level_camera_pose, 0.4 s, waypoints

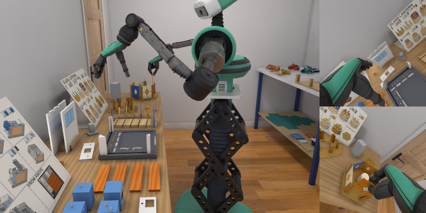R -55 329 1898, -8 100 2, -99 -8 11, 0, tips 15 39 124, 24 53 125, 6 53 125, -10 38 59, -22 42 51. L -190 176 1017, 1 100 -1, 100 -1 -9, 96, tips 15 12 123, 21 -106 124, 4 -106 125, -13 -107 122, -28 -104 102. Base. Camera 513, -1 30 96, 100 2 0
R486582724492600502401492511000t500500500i500500500m500500500r500500500l500500500 L452544504501600499600499491096t500500500i500500500m500500500r500500500l500500500 B500500500

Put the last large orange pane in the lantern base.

R486584724492600502401492511000t502519492i498490496m500491495
